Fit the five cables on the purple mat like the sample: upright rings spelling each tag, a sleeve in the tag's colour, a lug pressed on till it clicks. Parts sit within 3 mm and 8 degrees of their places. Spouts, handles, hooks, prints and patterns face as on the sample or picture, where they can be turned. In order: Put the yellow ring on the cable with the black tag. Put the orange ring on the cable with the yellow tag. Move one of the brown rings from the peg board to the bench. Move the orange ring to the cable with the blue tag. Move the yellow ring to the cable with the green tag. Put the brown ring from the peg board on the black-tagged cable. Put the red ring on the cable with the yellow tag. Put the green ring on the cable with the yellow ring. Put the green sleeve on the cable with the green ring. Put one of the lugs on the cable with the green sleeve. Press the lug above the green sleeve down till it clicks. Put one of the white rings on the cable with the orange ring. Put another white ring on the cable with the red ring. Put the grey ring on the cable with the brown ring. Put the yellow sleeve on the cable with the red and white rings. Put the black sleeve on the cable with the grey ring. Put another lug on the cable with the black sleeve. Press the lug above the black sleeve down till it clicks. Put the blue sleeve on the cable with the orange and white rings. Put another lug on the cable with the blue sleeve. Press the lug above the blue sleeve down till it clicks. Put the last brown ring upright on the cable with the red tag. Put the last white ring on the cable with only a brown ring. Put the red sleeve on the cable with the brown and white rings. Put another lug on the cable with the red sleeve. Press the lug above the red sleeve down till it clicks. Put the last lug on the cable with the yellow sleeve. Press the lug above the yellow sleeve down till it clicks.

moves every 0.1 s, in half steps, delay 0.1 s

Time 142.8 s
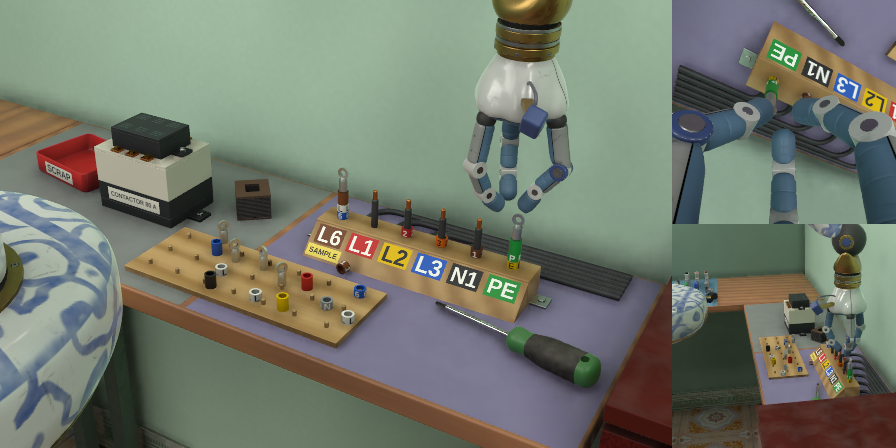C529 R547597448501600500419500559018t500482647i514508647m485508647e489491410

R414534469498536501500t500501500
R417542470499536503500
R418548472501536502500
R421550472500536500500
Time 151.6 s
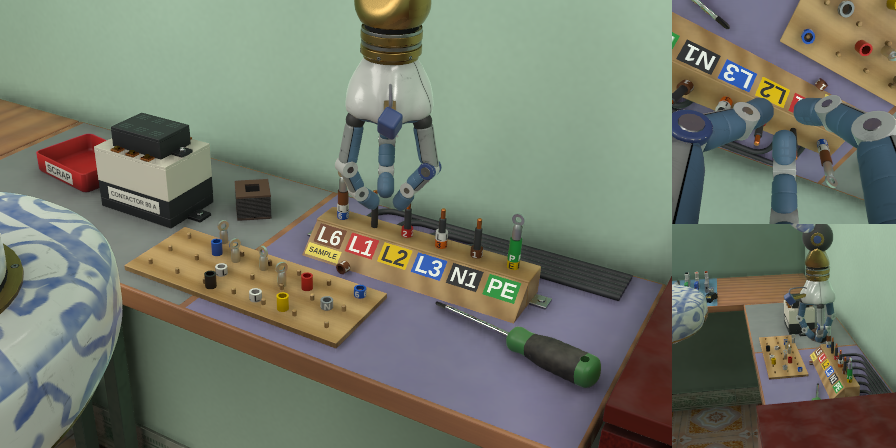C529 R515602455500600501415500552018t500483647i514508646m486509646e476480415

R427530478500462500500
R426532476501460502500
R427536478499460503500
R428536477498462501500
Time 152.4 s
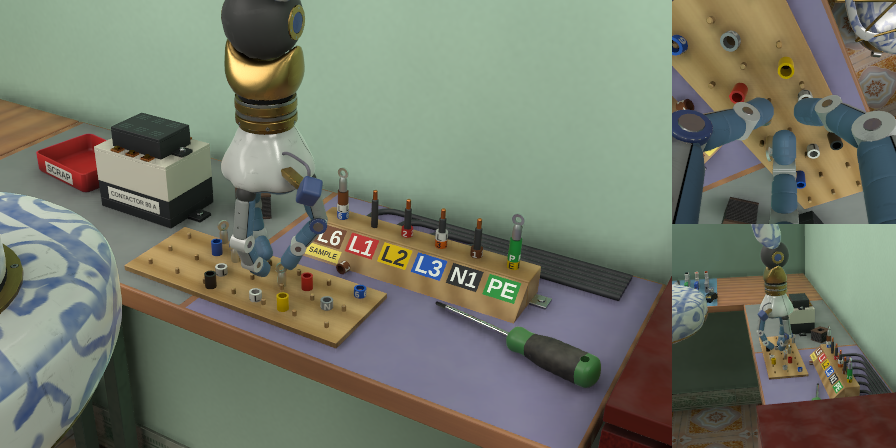C529 R486616445500600500400500501018t500483647i514509646m486509646e470479418

hold
hold
hold
R503510501
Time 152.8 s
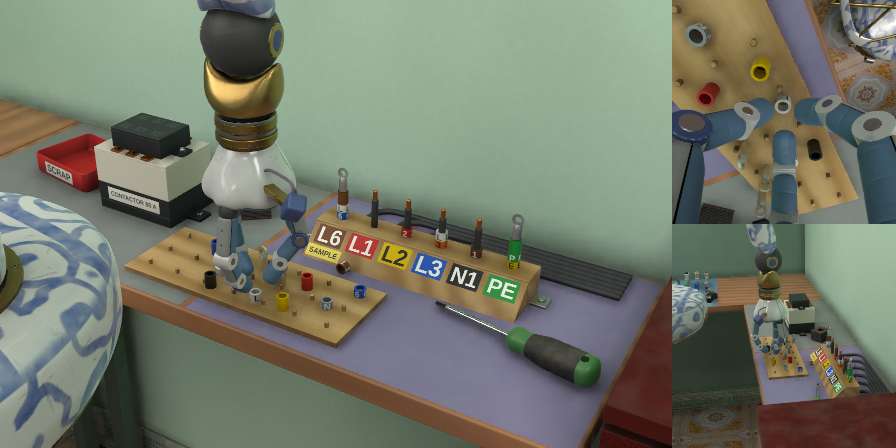C529 R483619444500600500400500497018t500483647i514509646m486509646e470480420

R503520501500502500500
R502522499
R500518500
hold
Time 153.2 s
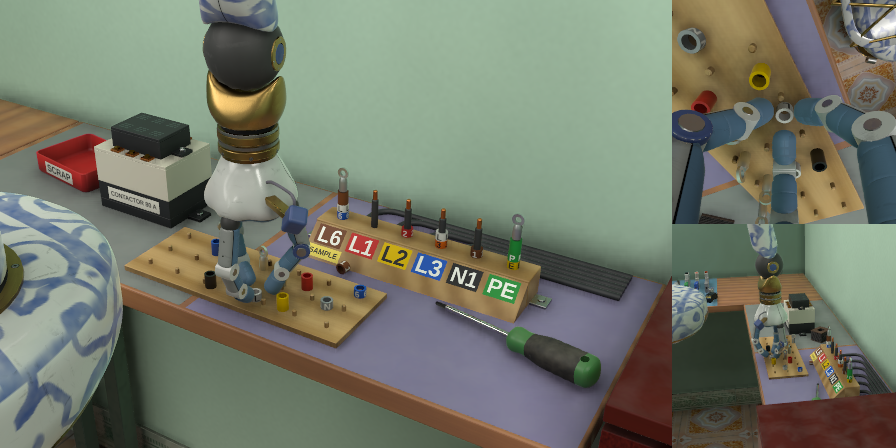C529 R483622444500600500400500498018t500483647i514509646m486509646e471482422

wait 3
Rt500503500i498499500m501499500
R502500499t500505500i496498500m503498500
Rt500505500
Rt500505500i496498500m504498500
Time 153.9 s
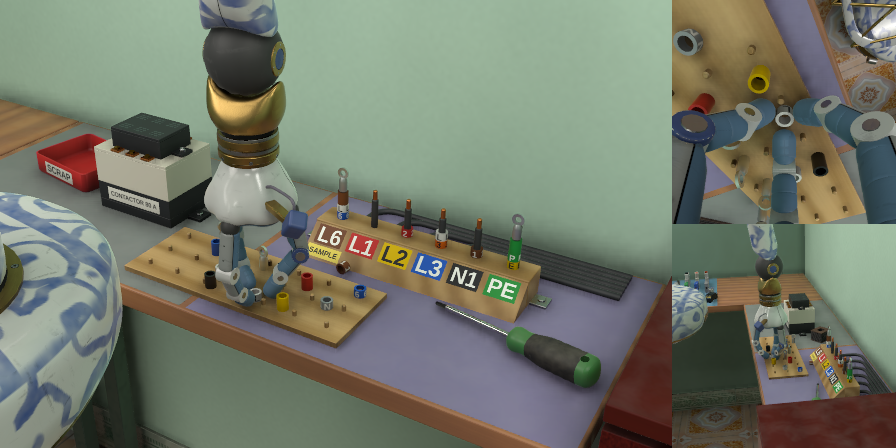C529 R483623444500600500400500498015t500485647i513508646m486508646e471483423

Rt500503500i499499500m504498500
Rt500501499i499499499m501499499
hold
hold
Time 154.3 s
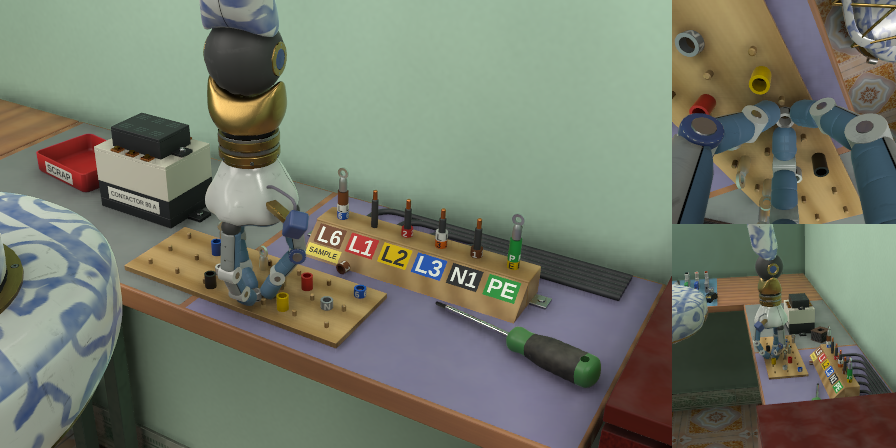C529 R483623444500600500400500498010t500488647i512507647m489507647e471483423

hold
hold
Rm501500500
hold
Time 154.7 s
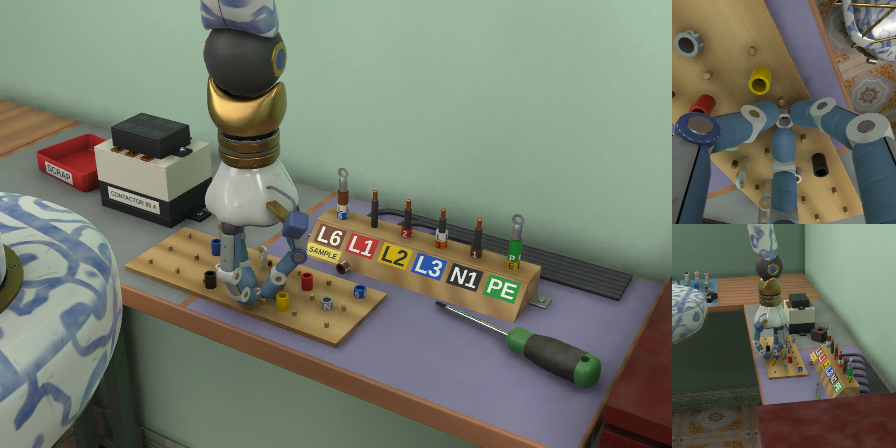C529 R483623444500600500400500498010t500487646i511507646m488507646e471483423

hold
hold
R500496500
R500490500
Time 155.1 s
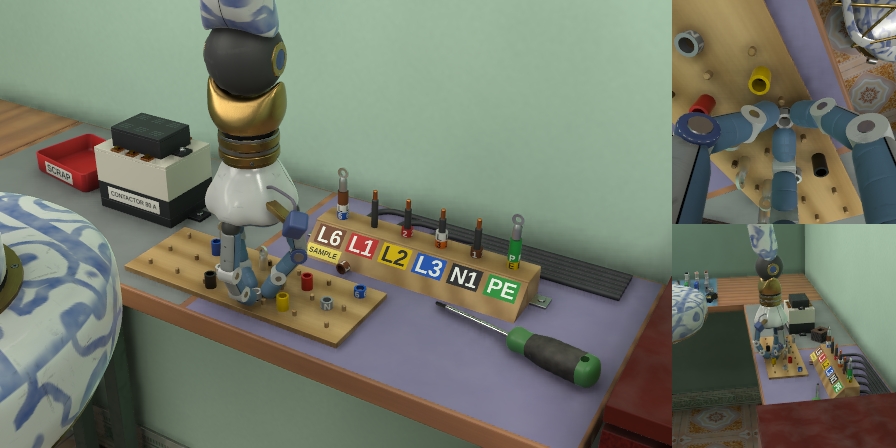C529 R483623444500600500400500498011t500487646i511507646m488507646e471483423

R500484500
R508472505500506500500
R521458510500514500500m501499499
R539452520500526500500
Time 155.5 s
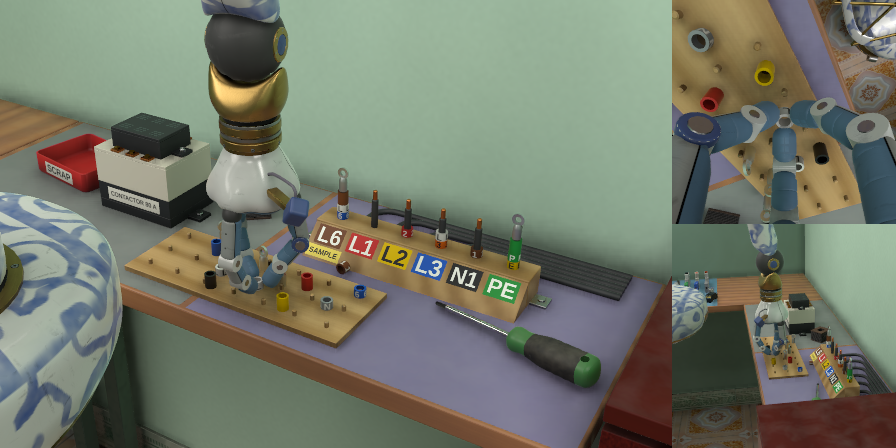C529 R484619445501600500400501500011t500487646i512507646m488507646e470481420

R552456526498536501500e499486484
R561464532498540501500e503496493
R563468536500540500500e506504498
R565472535500540500500e509510504
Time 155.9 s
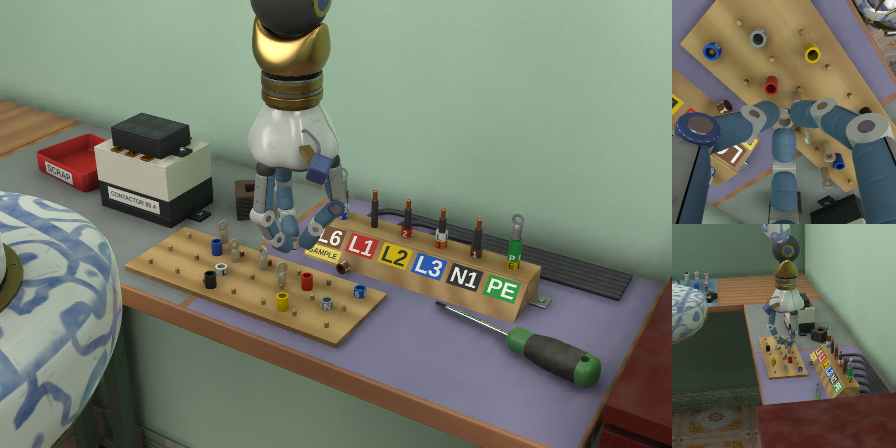C529 R495610450500600499403500525011t500487646i512507646m488507646e470478417

R566476534500542500500e511514510
R568480535500542500500
R569482537502540499500
R569484534501540497500
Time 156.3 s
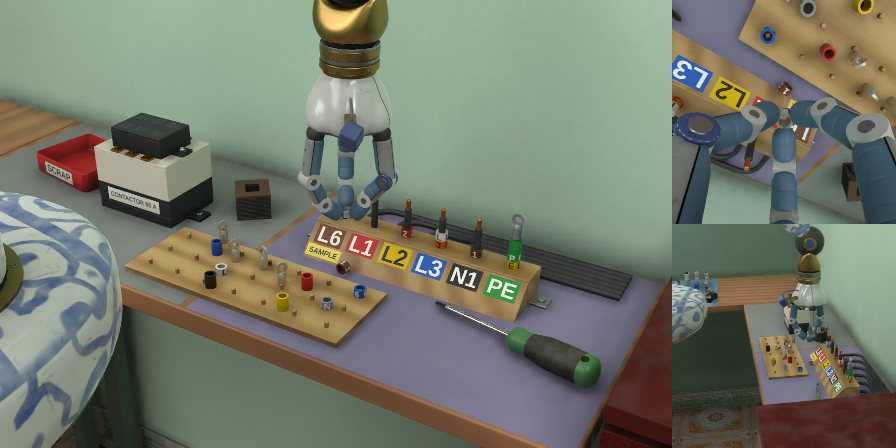C529 R509605458499600500415500553011t500487646i512507646m488507646e473481418

R566488534501538497500
R560494531500530500500
R549500525500520500500
R530502514502510499500
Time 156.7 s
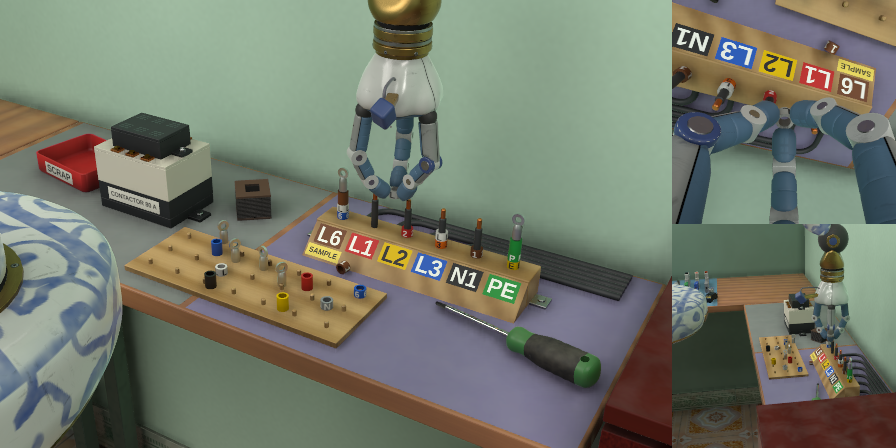C529 R522603465499600500430500572011t500487646i512507646m488507646e477487422

R510502505
hold
hold
R500502500
R502506499
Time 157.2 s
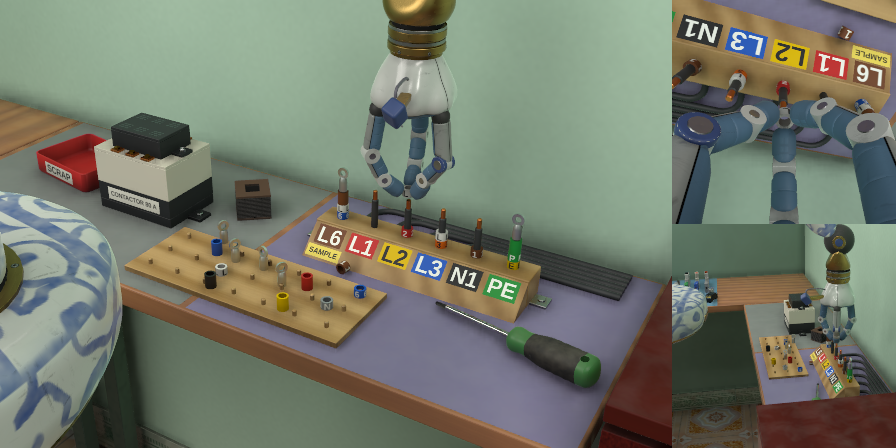C529 R524603466500600500432500574011t500487646i512507646m488507646e478489423

R502508499
R500508500
R500508500
R500508500
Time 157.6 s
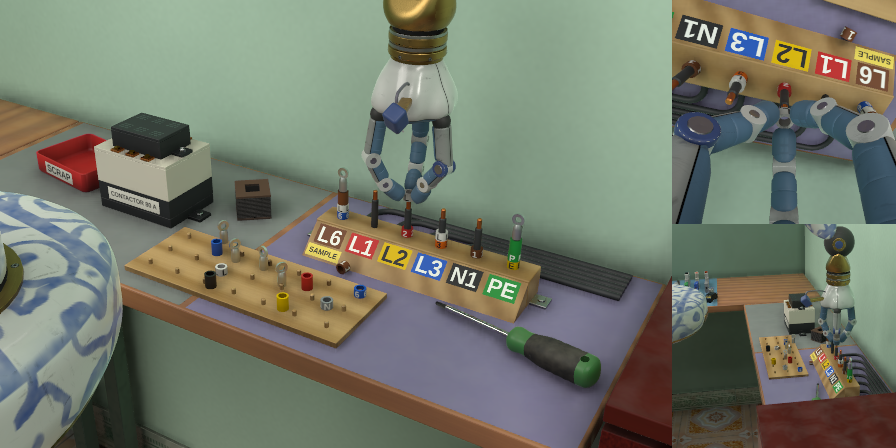C529 R524605466500600500432500573011t500487646i512507646m488507646e479490423

hold
hold
hold
Rt500504499i495497498m505497498
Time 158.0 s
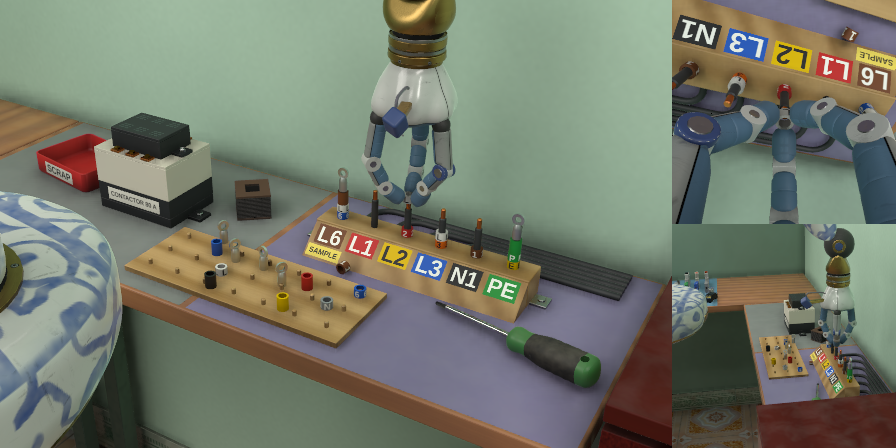C529 R524606466500600500432500573010t500488646i511507646m488507646e479491423

Rt500508497i489494495m510494495
Rt500512494i484491491m516491491
R500504500t500512493
R500510500500502500500
R500518500
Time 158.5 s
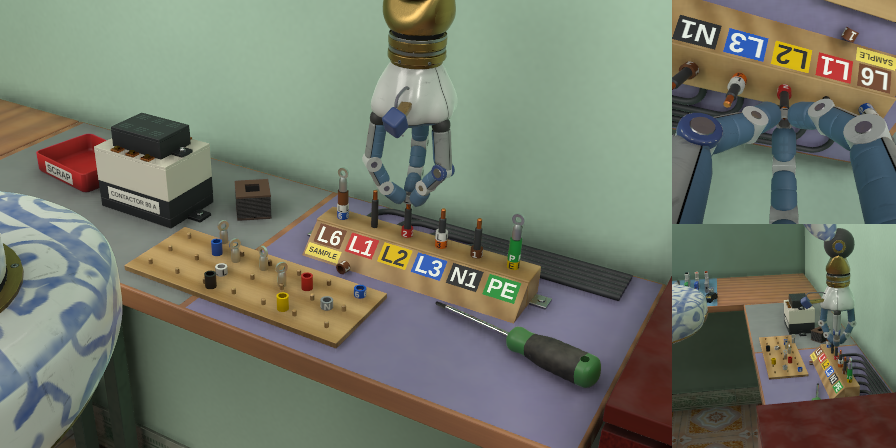C529 R524606466500600500432500573007t500489646i510506646m489506645e479491423

R498528501t500511494
R498536501
R498538501
R500536500
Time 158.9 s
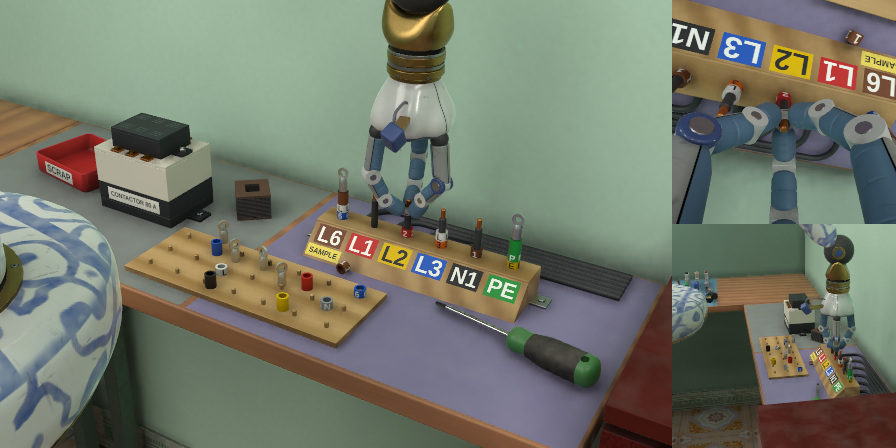C529 R524610466500600500433500574007t500489646i510506646m489506645e480494425

R500528500
R500522500
hold
R498514501
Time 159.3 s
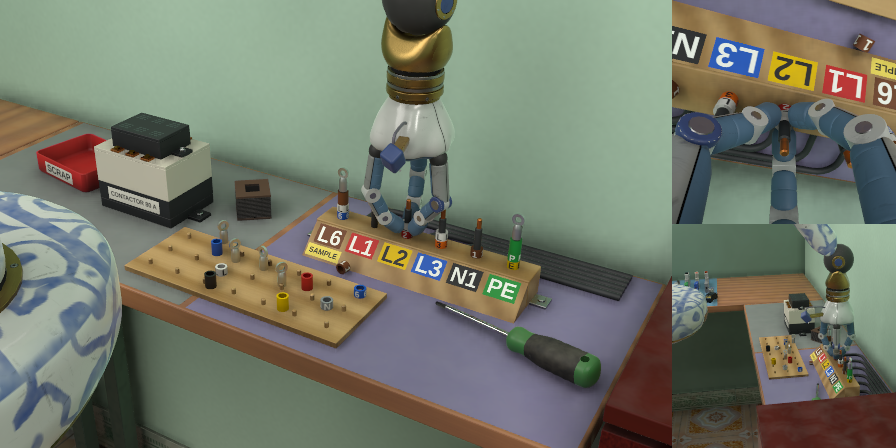C529 R524615466500600501433500574007t500489645i510506646m490506645e482497426

hold
hold
R498502501t500509496i489493493m511494494
R498492501t500503499i496498498m504498498
Rt500499500i501500500m499500500
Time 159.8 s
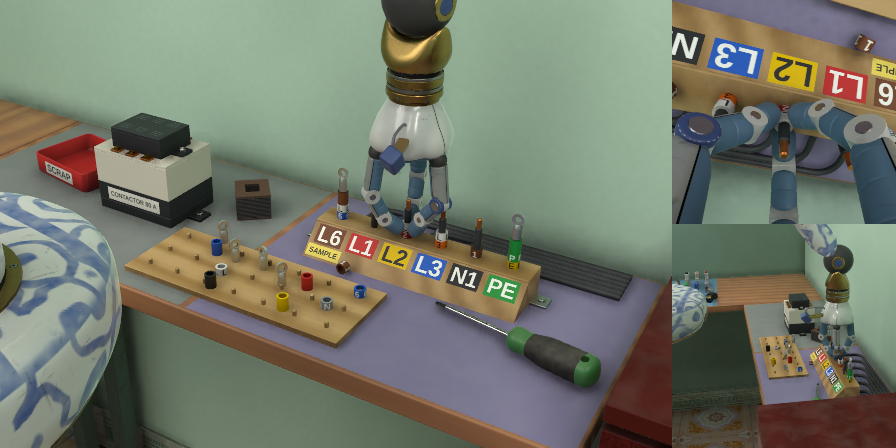C529 R524615466500600501433500574007t500489646i510506646m490506645e482497426

R500496500i501501500m499501500
Rt500499499i501501500m499501500
R500498500t500499499i501501499m499501499
R500494500
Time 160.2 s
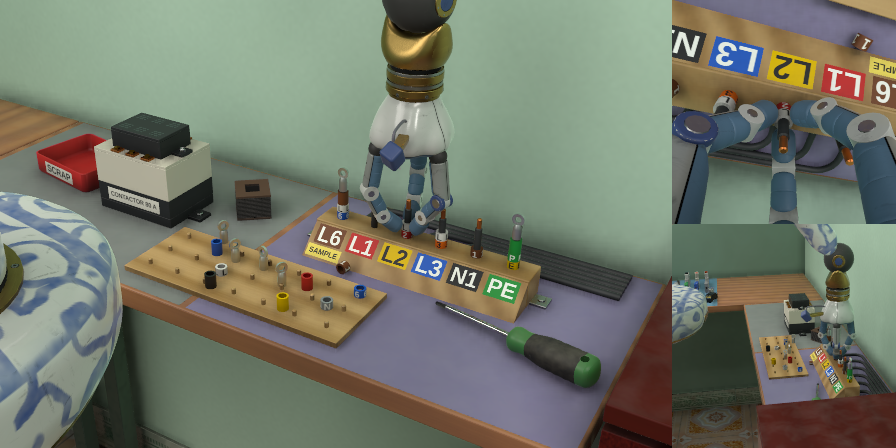C529 R524614466500600500433500574012t500486646i512507646m488507646e482496426

R500472500i501501500
R500450500
R499438498t500499501i501501501m499501501
R497444495498502501500t500498501i502501501
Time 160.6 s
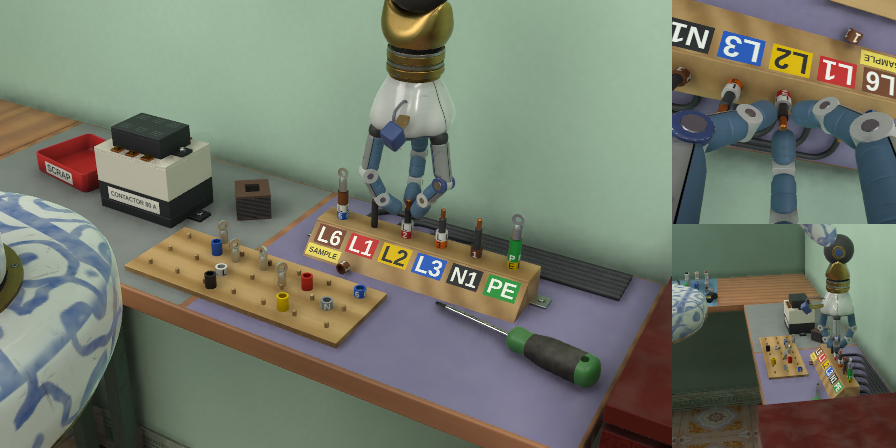C529 R524608466500600501433500574013t500485645i513508646m487507645e480493424

R483472480498508501500t500498501
R465506460500516500500m499501501
R448532441500526500500t500499500e475474494
R436546429500534500500i501500500
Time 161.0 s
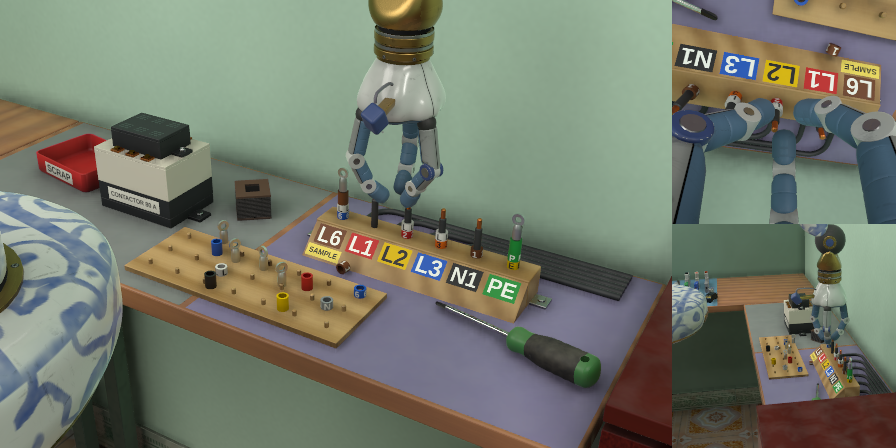C529 R519604460500600500439500579017t500484646i514509646m486508646e477486421

R433552424500538500500
R434552423498538501500
R445546436498530501500
R458536453498520501500
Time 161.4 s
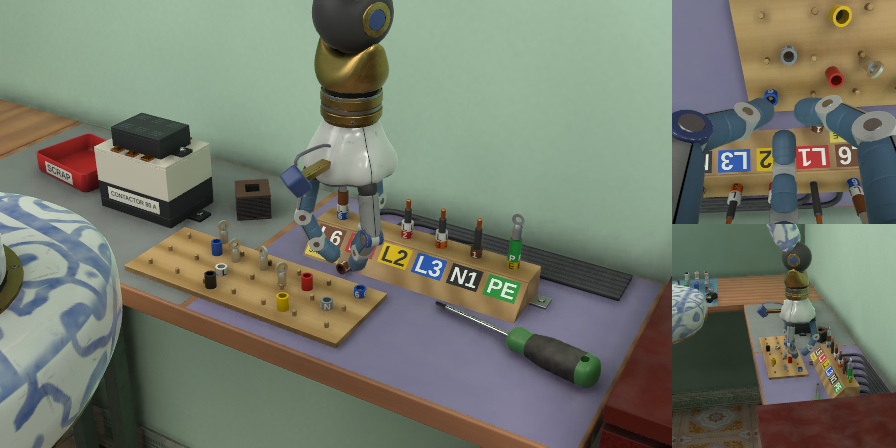C529 R506615445500600500462500592018t500483646i515509646m486508646e473482420

R476520473500510500500
R491506489500504500500
hold
hold
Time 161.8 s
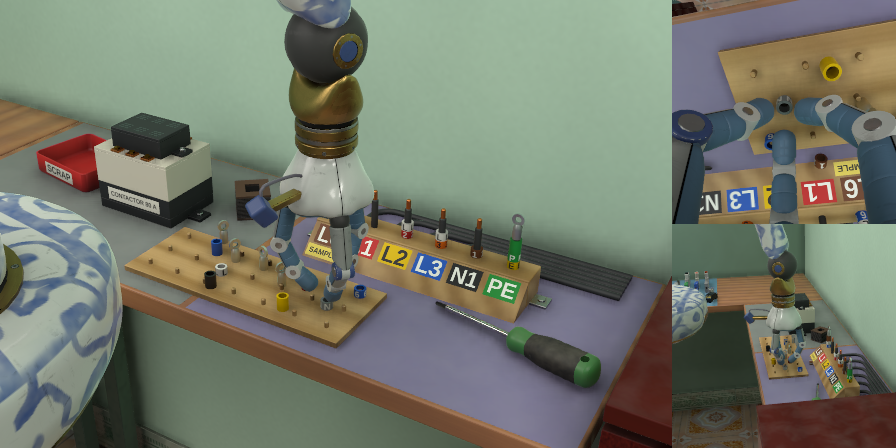C529 R502619440500600500468500595018t500483646i515509646m486509646e474483420

R501510502
R499522503500496500500
R501524502
R500518500
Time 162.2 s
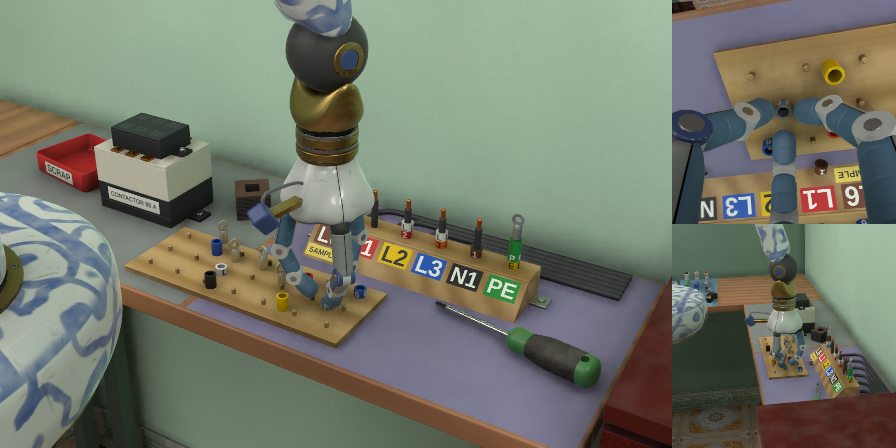C529 R502621441500600500466500594018t500483646i515509646m486509646e475484421

R500510500
R500504500
hold
hold
Rt500504500i496498500m504498500
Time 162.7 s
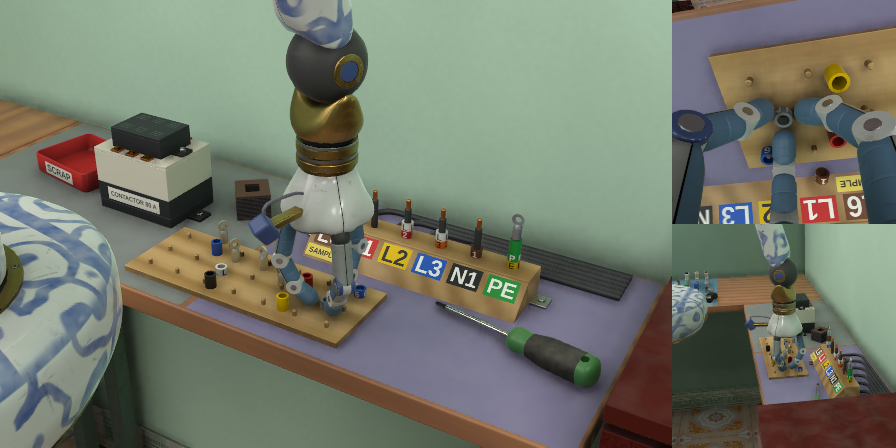C529 R502623440500600500466500594018t500483646i515509646m486509646e476486422

hold
Rt500504500i496498500m504498500
Rt500504500i496497500m504497500
Rt500501499i499499499m501499499
Rt500500499
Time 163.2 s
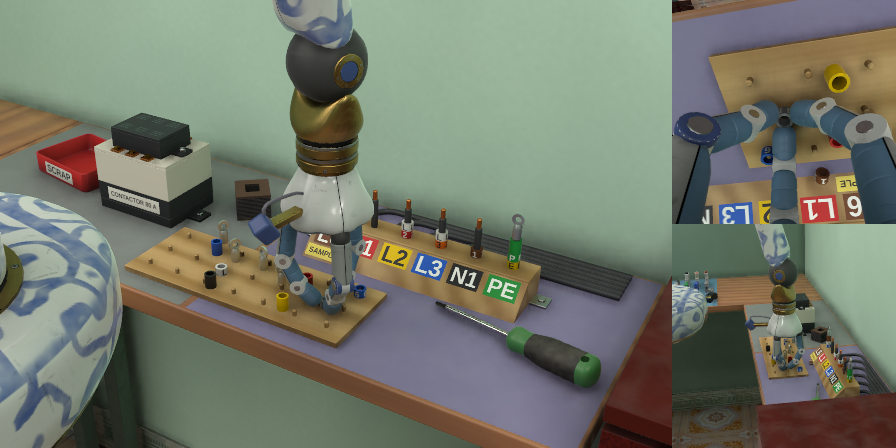C529 R502623440500600500466500594010t500487647i511507647m489507647e476486422

R500498500
hold
R500494500t500501500
R500488500
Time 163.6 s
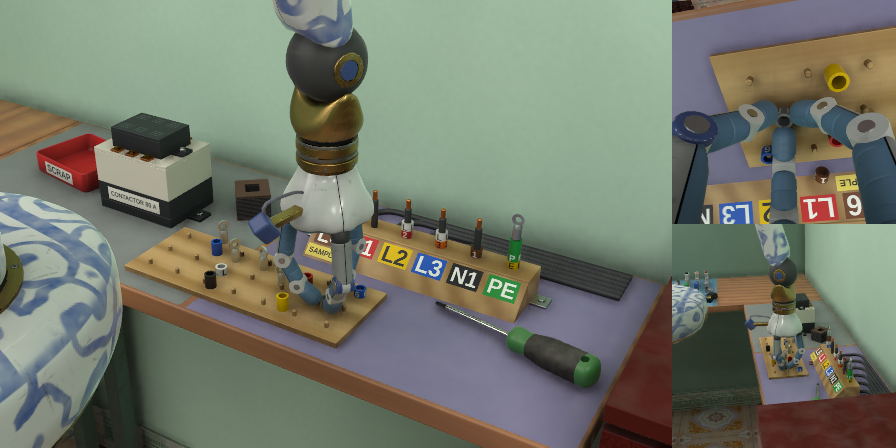C529 R502623440500600500466500594011t500486646i512507646m489507646e476486421

R509480504500504500500
R524472508500508500500
R542464514498516501500
R558458520498528501500
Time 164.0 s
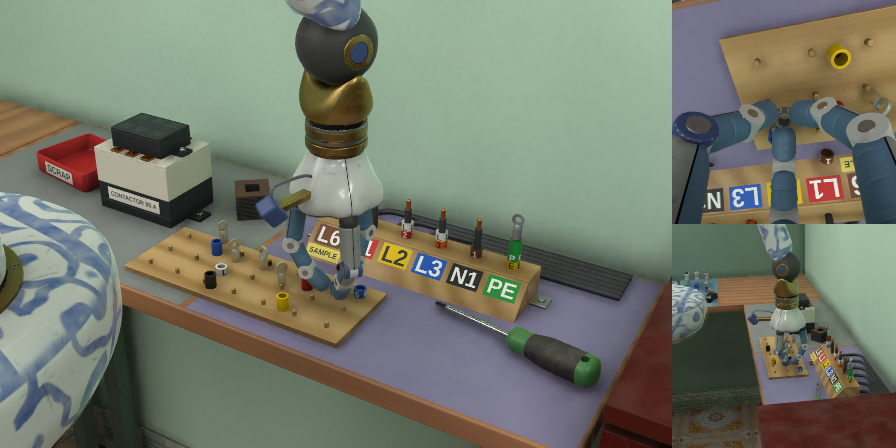C529 R505618442500600500470500595011t500486646i512507646m489507646e475484420

R571458526500536500500
R577460527500538500500
R578462526500538500500m501500500
R578462526499538498500
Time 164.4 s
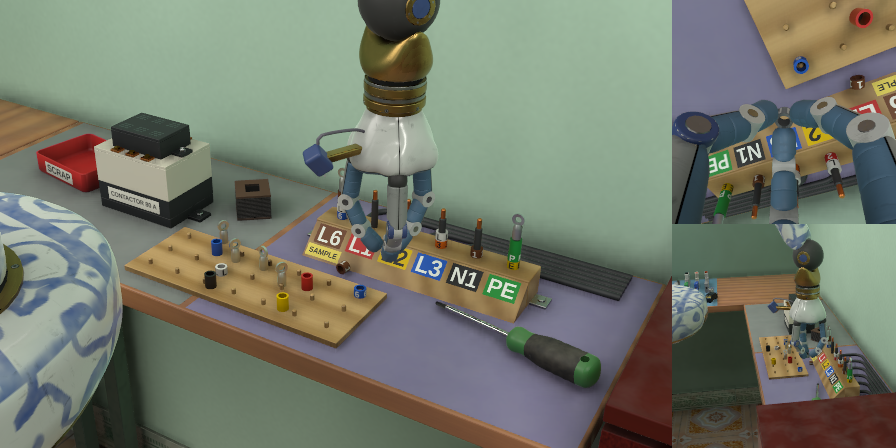C529 R520610447499600500495500600011t500486646i512507646m489507646e475484420

R579466528501538497500
R579470528502538499500
R573482525502532499500
R558496520500522500500
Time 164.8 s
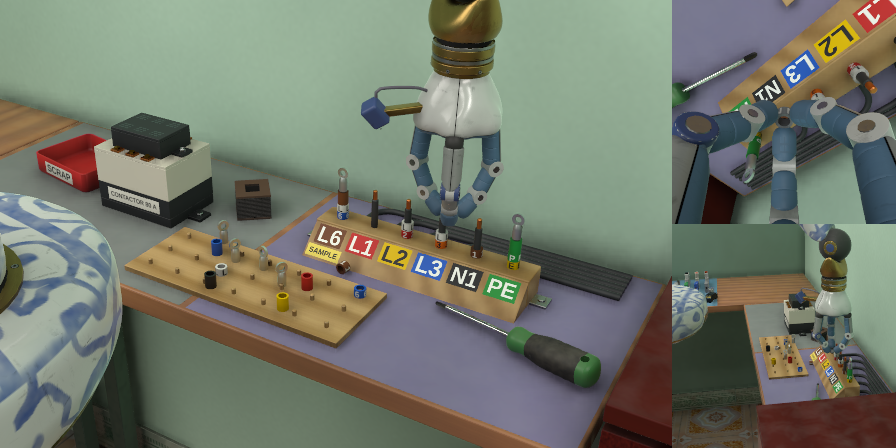C529 R536603453499600500522500598011t500486646i512507646m489507646e478490423

R536504512499512498500
R516504506
R503502501502500499500i499500500
hold
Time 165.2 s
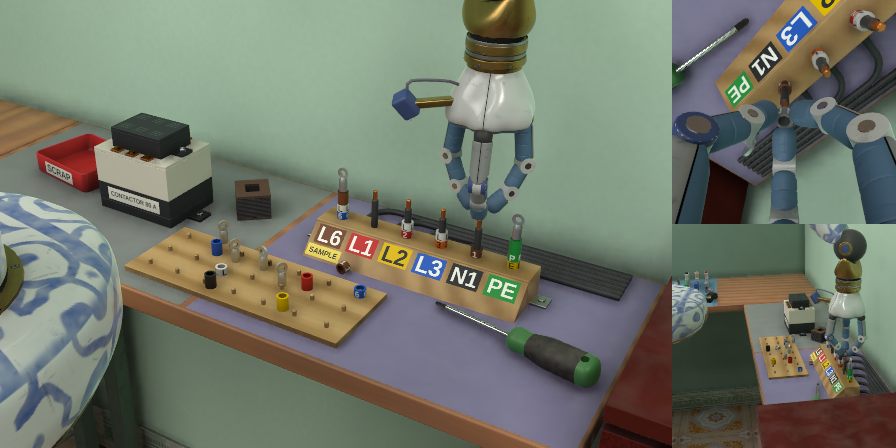C529 R542603455500600499529501596011t500486646i512507646m489507646e482496425

hold
R500504500
R500510500
R500514500
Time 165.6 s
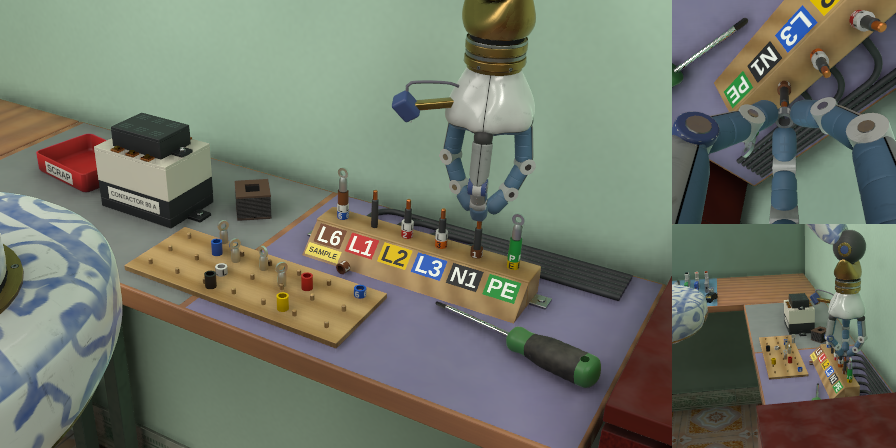C529 R542604455500600500529500596011t500487646i512507647m489507646e482496424

R500512500
hold
hold
hold
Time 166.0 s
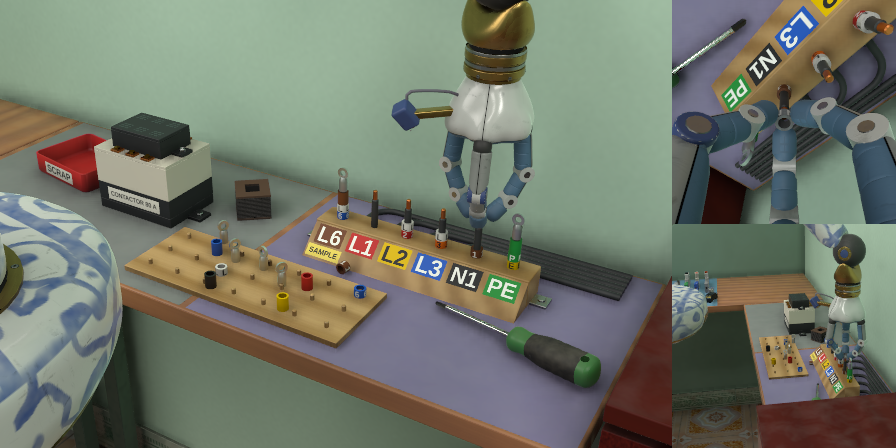C529 R542606455500600500529500596011t500487646i512507647m489507646e483497425

Rt500504498i495497497m505497497
Rt500508496i490493494m510493494
Rt500513493i484490490m515490490
R500502500t500512494i485491491m515491491
R500508500500502500500
R500518500
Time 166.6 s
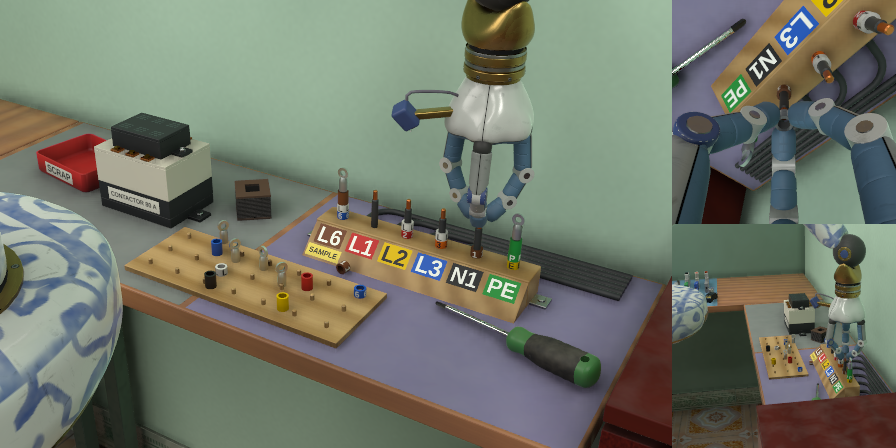C529 R542606455500600500529500596007t500488645i510506645m490506645e483497425

R500528500500504500500e503518512
R500536500
R500538500500502500500
R500538500
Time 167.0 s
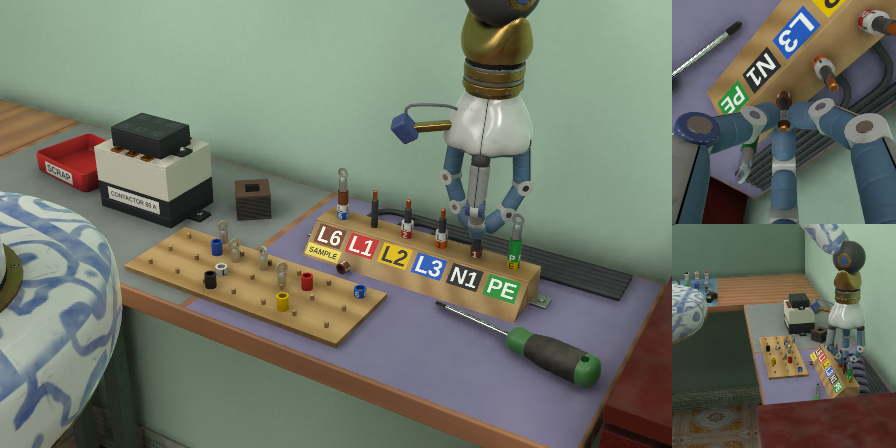C529 R542610455500600500531500595007t500488645i510506645m490506645e484500426

R500530500
R500522500
R500514500
hold
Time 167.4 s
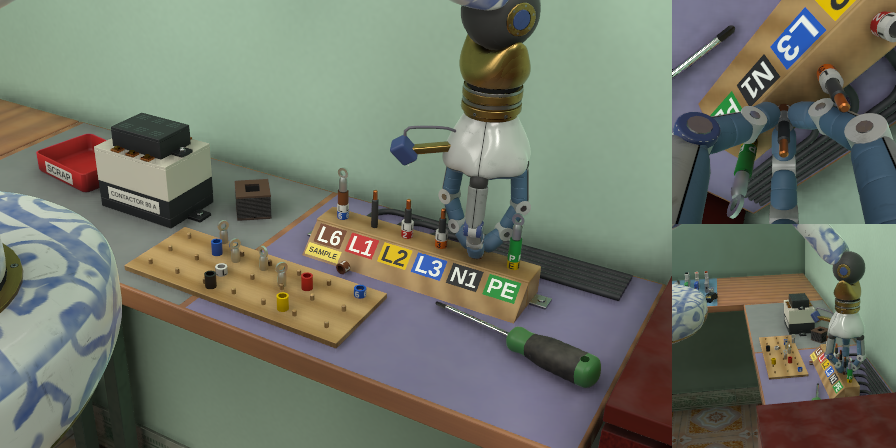C529 R542615455500600500532500595007t500488645i510506645m490506645e485503427

hold
hold
R500500500t500506497i493496496m507496496
R500492500t500499500i499500500m501500500
R500492500i501500500m499500500
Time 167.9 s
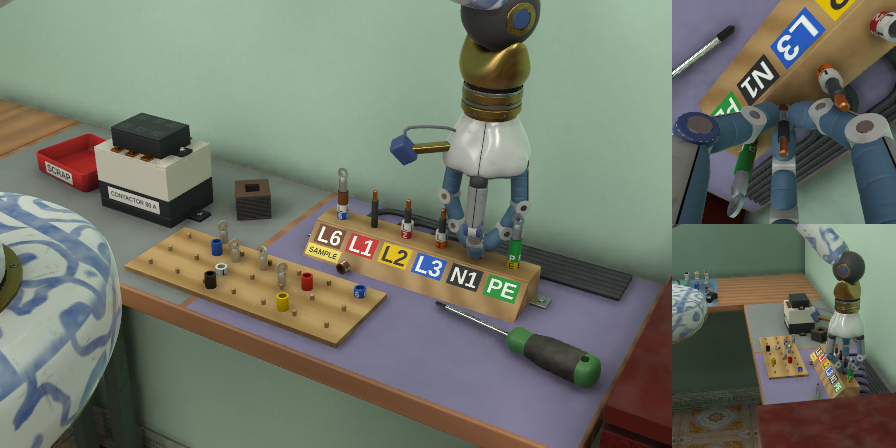C529 R542615455500600500532500595008t500488646i510506645m490506645e485503427

Rt500499500i501501500m499501500
Rt500499499i501501499m499501499
hold
R500496500
R500476500
